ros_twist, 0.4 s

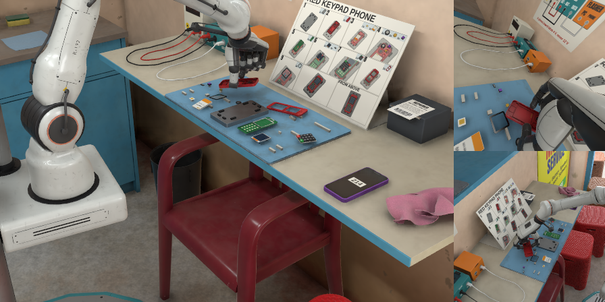R 646 205 51, -1 2 -100, 69 72 1, 25, tips 23 34 155, 24 98 157, 9 64 89, -14 60 80, -31 60 72. Base. Camera -131 -1332 791, 37 79 -49, 90 -44 -2

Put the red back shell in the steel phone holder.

twist: {linear: {x: -0.043, y: -0.091, z: 0.002}, angular: {x: 0.00, y: -0.01, z: 0.69}}
gripper: {position: 0.010}
thumb: {thumb_x: 0.000, thumb_y: 0.000, thumb_z: 0.000}
index: {index_x: 0.000, index_y: 0.000, index_z: 0.000}
middle: {middle_x: 0.000, middle_y: 0.000, middle_z: 0.000}
ring: {ring_x: 0.000, ring_y: 0.000, ring_z: 0.000}
little: {little_x: 0.000, little_y: 0.000, little_z: 0.000}
cmd_vel: {linear: {x: 0.000, y: 0.000}, angular: {z: 0.000}}
